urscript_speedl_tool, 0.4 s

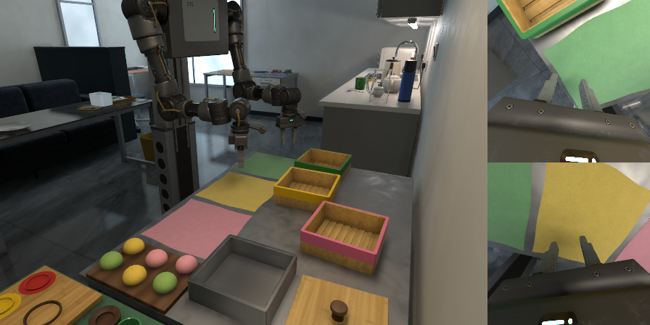R -16 452 1117, 0 100 0, 5 0 -100, 42. L 200 452 1362, 0 100 0, -93 0 -36, 42. Base. Camera 548, 0 38 93, 100 1 0

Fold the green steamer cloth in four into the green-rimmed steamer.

speedl(in_tool([0.047, -0.072, 0.018, 0.00, 0.00, -0.63]), a=5) # right
rq_move(159) # right
speedl(in_tool([-0.038, 0.026, 0.017, 0.00, 0.00, 0.51]), a=5) # left
rq_move(157) # left
set_base([0.000, 0.000, 0.000])
